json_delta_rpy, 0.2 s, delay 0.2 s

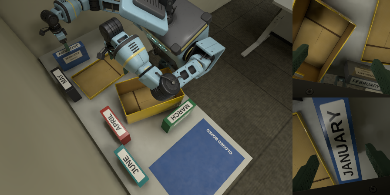R 555 -488 191, 0 0 -100, -4 -100 0, 82. L 431 16 377, 0 0 -100, 0 -100 0, 110. Base. Camera 663 498 1022, -30 -35 -89, -77 64 1

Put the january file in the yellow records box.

{"right": {"position": {"x": -1.2, "y": 0.1, "z": -17.7}, "rotation": {"roll": 0.0, "pitch": 0.2, "yaw": 0.0}, "grip": 0.65}}
